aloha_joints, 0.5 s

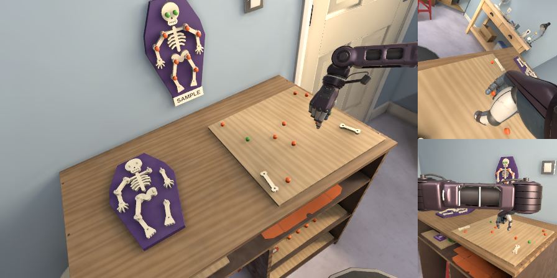R joints 88 116 -97 96 127 -73 -82, 239 -485 77, 0 0 -100, 59 80 0, 24, tips 13 14 104, 12 65 106, 6 37 62, -8 34 55, -18 33 50. Torso joints 606. Base. Camera 474 159 640, 17 -70 -69, -99 -11 -13
[1.538, 2.025, -1.697, 1.673, 2.215, -1.276, -1.436, 0.30, 0.013, 0.014, 0.104, 0.012, 0.065, 0.106, 0.006, 0.037, 0.062, -0.008, 0.034, 0.055, -0.018, 0.033, 0.050, 0.606, 0.000, 0.000, 0.000]

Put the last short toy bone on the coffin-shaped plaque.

[1.536, 2.019, -1.696, 1.673, 2.213, -1.274, -1.430, 0.30, 0.013, 0.014, 0.104, 0.012, 0.066, 0.105, 0.006, 0.037, 0.062, -0.008, 0.034, 0.055, -0.018, 0.033, 0.049, 0.606, -0.096, -0.021, -0.006]
